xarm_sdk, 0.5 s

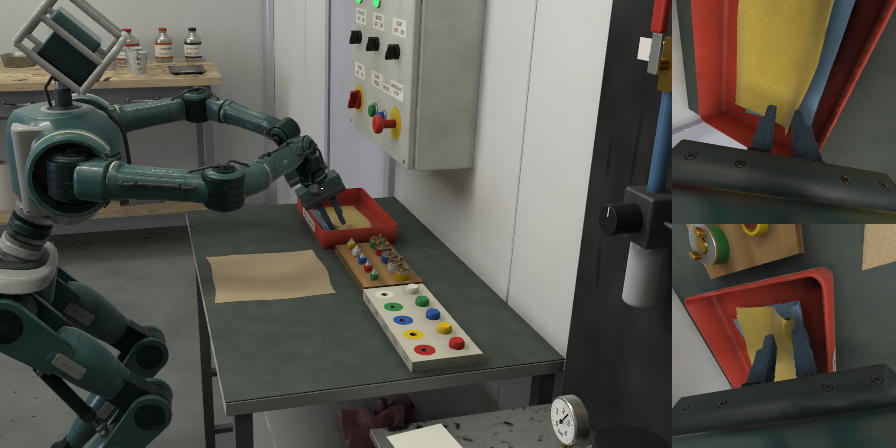R 643 -93 45, 43 0 -90, -90 -1 -43, 20. L 644 92 48, 43 0 -90, -90 -1 -43, 20. Base. Camera 197 -1794 679, 24 91 -34, 97 -25 1
right.set_servo_cartesian([643.5, -93.4, 45.4, -154.8, -0.3, -89.5])
right.set_gripper_position(157)
left.set_servo_cartesian([644.1, 91.8, 47.5, -154.4, -0.3, -89.6])
left.set_gripper_position(157)
base.move(0.0, 0.0, 0.0)

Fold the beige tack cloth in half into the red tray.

right.set_servo_cartesian([633.4, -93.4, 91.3, -158.7, -0.2, -89.7])
left.set_servo_cartesian([632.6, 91.8, 92.7, -158.3, -0.3, -89.6])
base.move(0.0, -0.2, 0.0)
